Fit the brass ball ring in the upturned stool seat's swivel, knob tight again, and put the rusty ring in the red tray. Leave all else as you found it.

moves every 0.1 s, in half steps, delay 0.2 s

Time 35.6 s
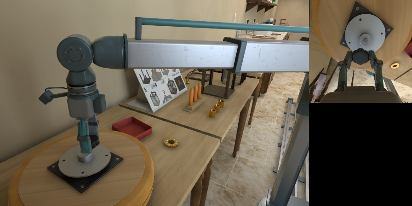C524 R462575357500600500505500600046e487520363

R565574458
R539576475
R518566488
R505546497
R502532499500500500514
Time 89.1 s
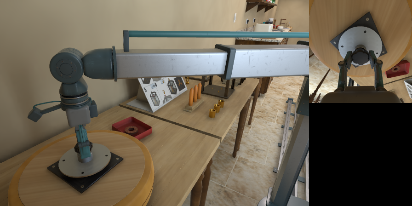C524 R453584363500600500456500590048e477527368

R500500500500438500500
R500500500499398498500
R500500500499370498500
R500500500500358500500
R500500500500354500500
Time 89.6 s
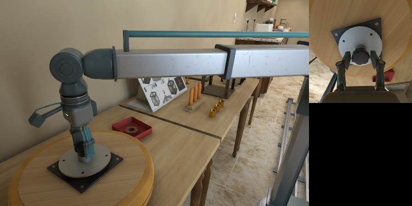C524 R453584363500600500423500564055e477527368

R500500500500354500500
R500500500500354500500
R500500500500356500500
R500500500500354500500
R500500500499354498500
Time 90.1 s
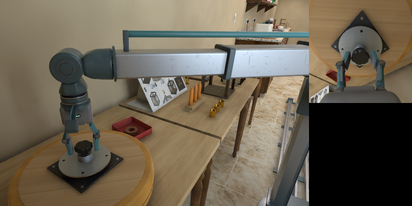C524 R453584363500600500407500462055e477527368

R500500500499354498500
R500500500499356498500
R500500500500356500500
R500500500500356500500
R500500500500354500500
